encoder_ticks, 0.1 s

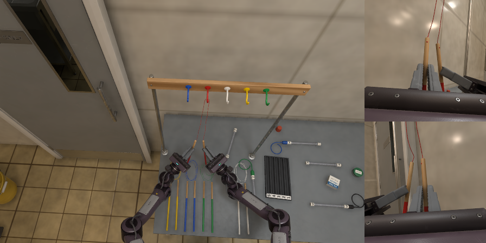R joints 59 23 -104 58 60 10 -97, 699 -26 241, 69 59 41, 65 -76 0, 9. L joints 56 26 -95 56 55 24 -95, 701 50 244, 62 -67 41, -73 -68 1, 9. Torso joints 713. Base. Camera 215 118 1533, 45 -2 -89, -3 -100 0
2719,2308,864,2703,2734,2157,939,9,2683,2345,971,2685,2670,2320,967,9,713,0,0,2048

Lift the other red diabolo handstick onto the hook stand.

2721,2309,864,2704,2732,2156,939,33,2683,2346,971,2686,2670,2319,967,33,713,0,0,2048
